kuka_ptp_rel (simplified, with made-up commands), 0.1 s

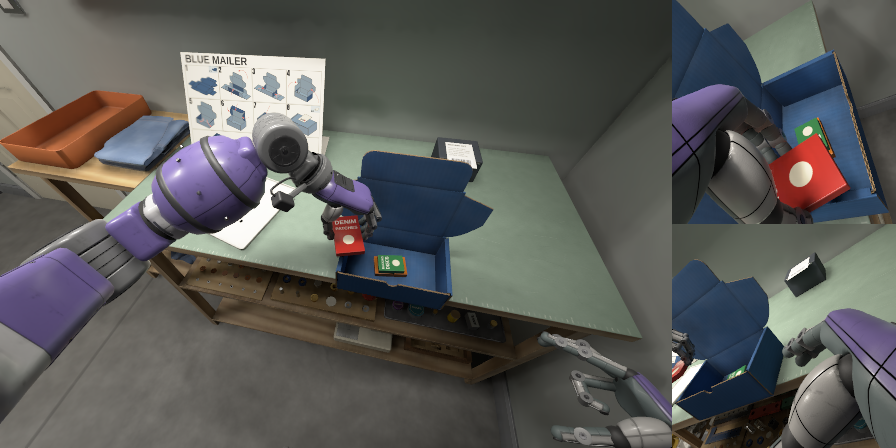R joints -29 37 31 118 129 -46 -16, 286 -266 101, 13 93 -35, 99 -14 0, 96, tips 15 -12 123, 24 106 124, 6 107 125, -10 40 66. L joints 69 36 -45 108 71 -76 -20, 468 59 120, -1 0 -100, -30 95 0, 49, tips 15 -12 125, 21 -76 126, 4 -76 125, -13 -76 122. Torso joints 439. Base. Head 13 50. Camera 158 17 518, 63 14 -77, 22 -98 0

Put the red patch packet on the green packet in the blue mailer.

L: PTP_REL {A1 1.32, A2 -3.64, A3 -1.78, A4 -2.25, A5 -1.62, A6 -0.27, A7 0.42}
L: GRIP(34.3)
